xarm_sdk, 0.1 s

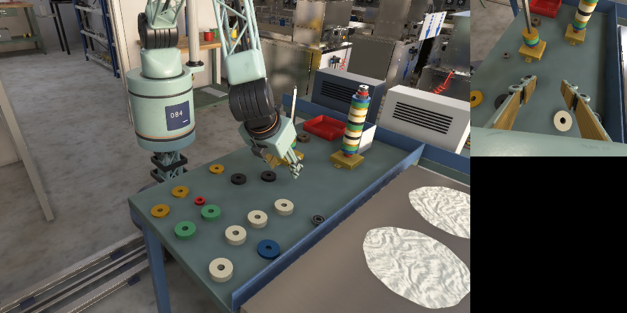R 764 -18 90, -11 57 -81, 98 17 -2, 71. Camera 1252 -669 609, -63 58 -52, 67 74 2
arm.set_servo_cartesian([763.9, -18.2, 89.9, -178.8, -35.5, 99.2])
arm.set_gripper_position(341)

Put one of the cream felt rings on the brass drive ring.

arm.set_servo_cartesian([799.7, -54.3, 76.8, -179.8, -35.1, 99.6])
